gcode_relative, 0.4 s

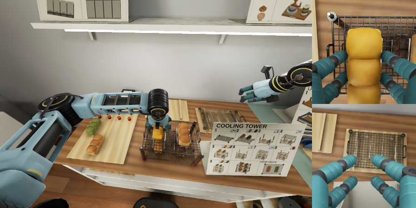R 562 -384 1189, 53 4 -85, 8 -100 0, 20, tips 18 -18 131, 19 18 131, -19 18 131, -19 -18 131. L 437 26 1074, 27 0 -96, 0 -100 -1, 45, tips 19 31 131, 19 -31 131, -19 -31 131, -19 31 131. Base. Head 6 44. Camera 136 6 1513, 71 8 -70, 10 -99 0

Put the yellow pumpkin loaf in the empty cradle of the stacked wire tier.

T1 G91 G1 X0.0 Y0.0 Z0.0 A0.0 B0.0 C0.0 S20.3
T2 G91 G1 X0.7 Y-3.1 Z-12.5 A0.0 B0.0 C0.0 S30.5
